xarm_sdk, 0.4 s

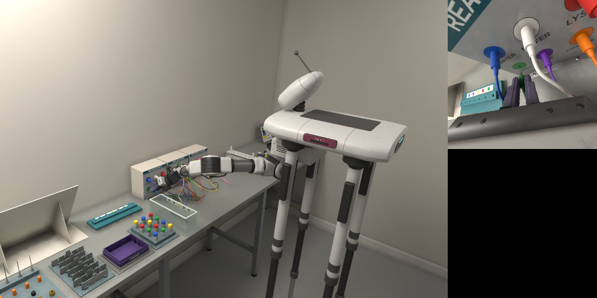R 879 252 69, 72 27 -64, -3 -91 -42, 12. Base. Camera -394 1360 966, 54 -76 -35, -80 -60 6
arm.set_servo_cartesian([879.1, 251.6, 69.3, -146.7, -40.2, -24.5])
arm.set_gripper_position(90)
base.move(0.0, 0.0, 0.0)

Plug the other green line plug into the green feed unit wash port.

arm.set_servo_cartesian([883.9, 251.8, 70.4, -146.8, -40.2, -24.5])
arm.set_gripper_position(0)
base.move(0.1, 0.0, 0.0)
